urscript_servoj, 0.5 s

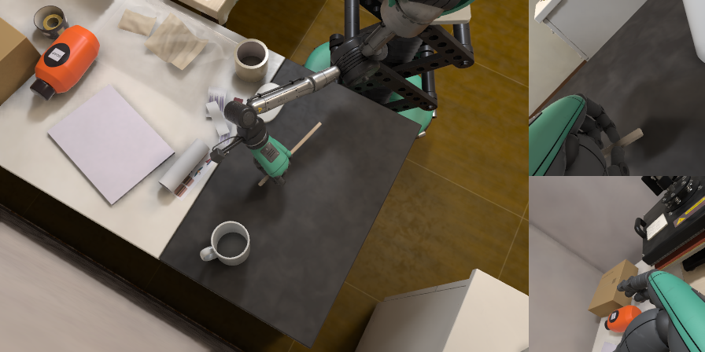R joints 18 25 -27 132 0 -46 119, 521 -27 339, 50 86 -6, 86 -51 -9, 96, tips 15 -12 123, 21 106 124, 4 106 125, -13 107 122, -28 104 102. L joints 23 -1 34 92 -48 -112 95, 342 497 23, -1 1 -100, 80 -60 -1, 0, tips 17 -35 106, 19 -55 108, 7 -45 63, -10 -42 56, -21 -41 51. Torso joints 228. Camera 353 864 1143, 0 -31 -95, -100 -6 1
servoj([0.3114, 0.4387, -0.4655, 2.3091, 0.0087, -0.8017, 2.0685]) # right
rq_move(0) # right
set_thumb([0.015, -0.012, 0.123]) # right
set_index([0.021, 0.106, 0.124]) # right
set_middle([0.004, 0.106, 0.125]) # right
set_ring([-0.013, 0.107, 0.122]) # right
set_little([-0.028, 0.104, 0.102]) # right
servoj([0.4065, -0.0105, 0.5991, 1.6119, -0.8423, -1.9476, 1.6539]) # left
rq_move(255) # left
set_thumb([0.017, -0.035, 0.106]) # left
set_index([0.019, -0.055, 0.108]) # left
set_middle([0.007, -0.045, 0.063]) # left
set_ring([-0.010, -0.042, 0.056]) # left
set_little([-0.021, -0.041, 0.051]) # left
set_torso([0.228])

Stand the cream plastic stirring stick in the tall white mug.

servoj([0.4271, 0.0096, 0.5796, 1.6955, -0.8645, -2.0098, 1.5818]) # left
set_thumb([0.020, -0.052, 0.096]) # left
set_index([0.022, -0.040, 0.098]) # left
